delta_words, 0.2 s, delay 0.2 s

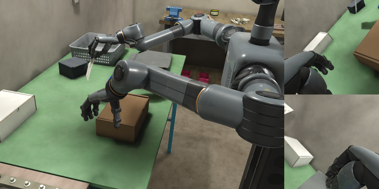R -197 477 1205, -53 84 -10, -83 -54 -16, 0, tips 16 42 122, 24 53 124, 6 55 124, -13 52 120. L -94 505 737, 0 100 0, 82 0 -57, 80, tips 17 2 123, 28 -95 125, 6 -95 125, -17 -95 121. Base. Camera 1548, 2 49 87, 100 -5 0

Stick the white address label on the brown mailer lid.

R right 38 near 66 ccw 17t503514495i499490496m500494497r500500500 L right 0 close 1t500500500i500501500m500500500r500500500
